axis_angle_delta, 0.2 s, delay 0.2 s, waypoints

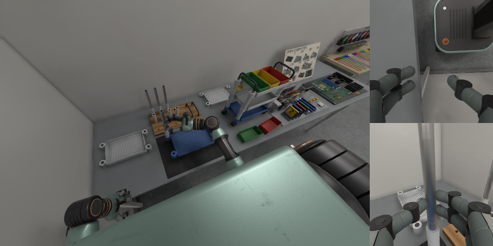R 495 -75 222, 50 85 -16, 86 -50 0, 8, tips 0 -13 144, 12 12 146, -12 11 146. L 235 218 63, 4 -16 -99, -99 10 -5, 46, tips 0 32 146, 12 -31 147, -12 -31 147. Base. Head -22 55. Camera 116 -27 755, 53 -21 -82, -37 -93 0

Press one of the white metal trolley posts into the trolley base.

right position: -0.1 -0.1 -0.1; rotation: -0.91 0.23 0.36 0.5; gripper: 1.3; thumb: 0.0 -0.3 0.0; index: 0.0 0.3 0.0; middle: 0.0 0.3 0.0
left position: 0.0 0.0 0.0; rotation: -0.84 0.54 -0.04 0.5; gripper: 4.6; thumb: 0.0 0.0 0.0; index: 0.0 -0.1 0.0; middle: 0.0 0.0 0.0
base: -0.1 0.0 0.0
head: 0.1 0.0
